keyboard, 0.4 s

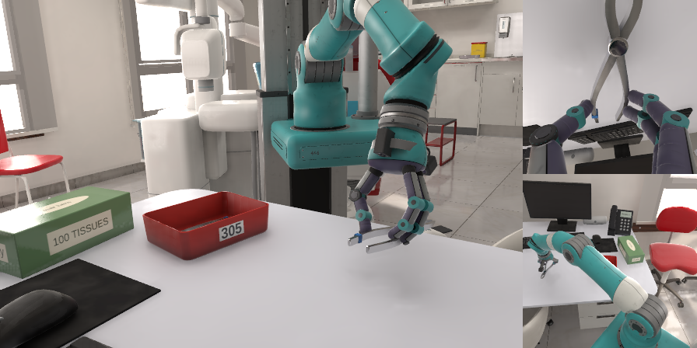R 142 211 531, -25 90 -36, 70 -9 -71, 33, tips 0 -25 122, 10 25 123, -10 20 122. Camera 293, -1 25 97, 100 4 0

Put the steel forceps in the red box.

> a66 r9 w43 i1 q1 l2 x14
